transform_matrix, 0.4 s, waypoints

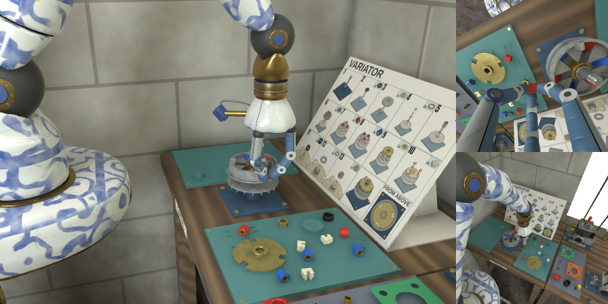R 485 -34 912, 0 -1 -100, 80 60 0, 9, tips 0 -14 146, 13 8 146, -7 4 146. Base. Camera 205 -702 1265, 26 88 -40, 96 -29 0
matrix: -0.601 0.799 0.004 0.485 0.799 0.601 -0.007 -0.034 -0.008 -0.001 -1.000 0.912; gripper: 0.009; thumb: 0.000 -0.014 0.146; index: 0.013 0.008 0.146; middle: -0.007 0.004 0.146
base: 0.000 0.000 0.000

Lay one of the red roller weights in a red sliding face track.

matrix: -0.930 0.367 -0.005 0.501 0.367 0.930 -0.004 0.025 0.003 -0.006 -1.000 0.961; gripper: 0.000; thumb: 0.000 -0.006 0.142; index: 0.003 0.001 0.140; middle: 0.002 -0.001 0.140
